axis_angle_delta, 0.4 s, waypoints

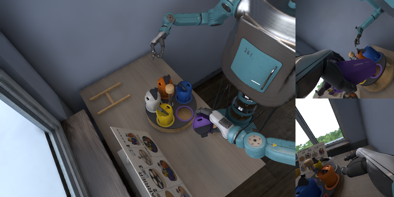R 346 -393 201, 27 85 -45, 95 -30 -1, 9, tips 17 49 122, 21 99 126, 4 47 124. L 442 60 233, 23 -54 -81, -2 83 -56, 73, tips 14 -2 125, 21 -89 125, 4 -90 125. Base. Camera 768 298 1015, -21 -51 -83, -83 54 -12

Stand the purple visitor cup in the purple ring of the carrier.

right position: 0.0 0.0 0.0; gripper: 1.3; thumb: -0.2 -0.3 0.1; index: 0.0 0.2 -0.1; middle: 0.0 0.1 0.1
left position: -0.7 -4.0 0.1; rotation: 0.12 -0.66 -0.74 18.3; gripper: 5.8; thumb: 0.3 -3.6 -0.4; index: -0.1 2.7 -0.3; middle: 0.0 0.9 -0.1
base: 0.0 0.0 0.0
